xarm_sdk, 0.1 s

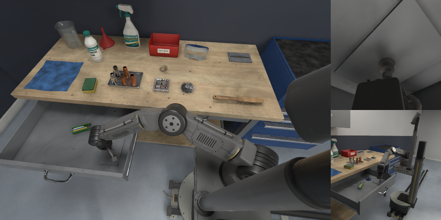R 144 622 7, 0 0 -100, 84 -54 0, 0. Base. Camera -101 308 810, 56 5 -83, 9 -100 0
arm.set_servo_cartesian([144.4, 622.1, 6.9, 179.8, -0.1, 57.3])
arm.set_gripper_position(0)
base.move(0.0, 0.0, 0.0)

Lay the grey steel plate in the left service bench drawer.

arm.set_servo_cartesian([143.8, 621.6, 4.4, 179.6, 0.0, 57.3])
arm.set_gripper_position(850)
base.move(0.0, 0.1, 0.0)
